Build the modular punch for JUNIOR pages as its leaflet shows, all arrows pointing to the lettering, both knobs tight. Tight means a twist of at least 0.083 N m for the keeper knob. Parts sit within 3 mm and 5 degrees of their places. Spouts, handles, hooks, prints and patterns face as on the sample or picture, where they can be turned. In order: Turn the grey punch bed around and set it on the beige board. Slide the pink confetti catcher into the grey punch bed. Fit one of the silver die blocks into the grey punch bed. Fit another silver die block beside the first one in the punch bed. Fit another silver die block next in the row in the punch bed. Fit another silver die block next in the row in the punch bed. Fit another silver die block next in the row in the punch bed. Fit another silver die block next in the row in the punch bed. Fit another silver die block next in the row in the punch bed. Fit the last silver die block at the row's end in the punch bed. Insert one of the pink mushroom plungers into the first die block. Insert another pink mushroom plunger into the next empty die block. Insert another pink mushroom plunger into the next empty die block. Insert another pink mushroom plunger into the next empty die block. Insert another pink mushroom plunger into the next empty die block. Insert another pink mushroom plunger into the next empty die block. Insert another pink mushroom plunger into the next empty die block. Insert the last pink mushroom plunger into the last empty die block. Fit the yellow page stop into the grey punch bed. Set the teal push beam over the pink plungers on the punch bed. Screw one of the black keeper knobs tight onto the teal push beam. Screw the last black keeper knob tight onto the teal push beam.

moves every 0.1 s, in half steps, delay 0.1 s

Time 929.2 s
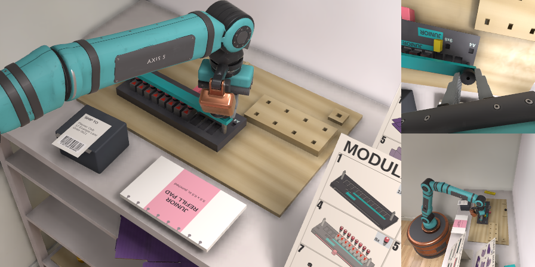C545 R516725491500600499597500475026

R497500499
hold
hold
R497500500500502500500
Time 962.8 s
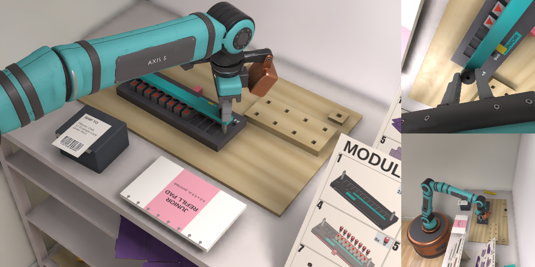C545 R516725491499600500498500600027

R498498500500634500500
R498498499500634500500
R499498498498634501500
R499498498497634500500
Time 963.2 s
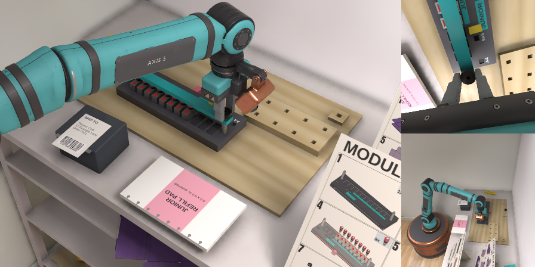C545 R516726491500600500565500576027

R498498499500634500500
R498498499500636500500
R498498500500628500500
R498498500498590500500
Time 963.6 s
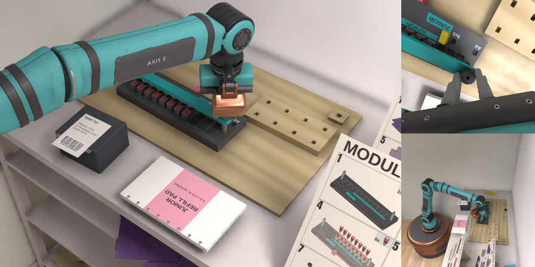C545 R516726491500600500600500493028

hold
R498498501500514500500
hold
hold
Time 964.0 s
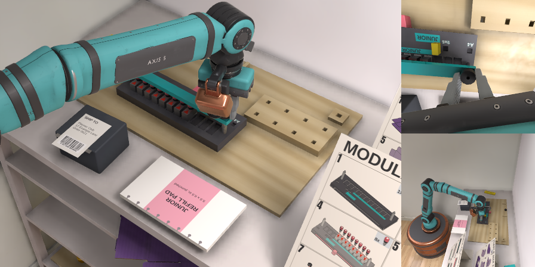C545 R516726491500600500594500465027

R497498499500530500500
R497498499500554500500
R497496499500552500500
hold
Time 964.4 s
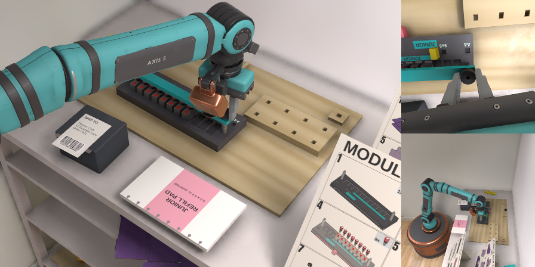C545 R516726491500600500585500448028

hold
hold
hold
R500496500500502500510
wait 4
